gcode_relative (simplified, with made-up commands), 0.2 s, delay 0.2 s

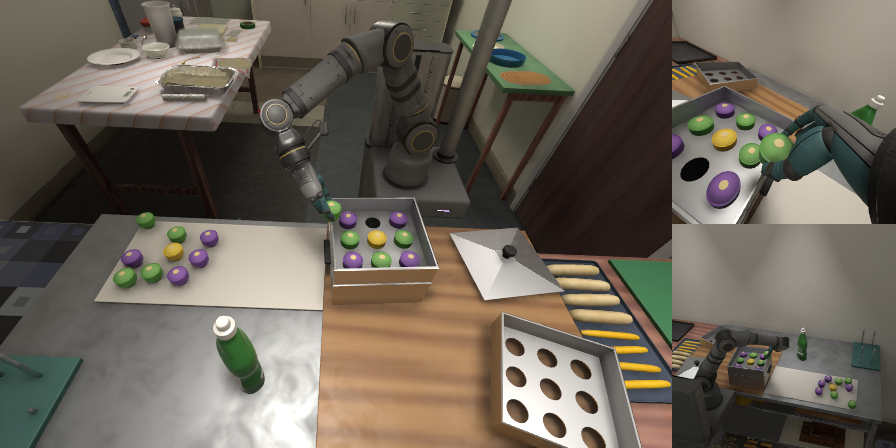R 375 -239 1084, -6 49 -87, 99 13 0, 27, tips 13 12 105, 13 65 105, 5 38 54. Base. Camera 864 -237 1554, -69 2 -73, -2 100 4

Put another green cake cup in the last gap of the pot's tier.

G91 G1 X-17.0 Y35.3 Z-13.6 A0.0 B-0.1 C7.0 S11.9
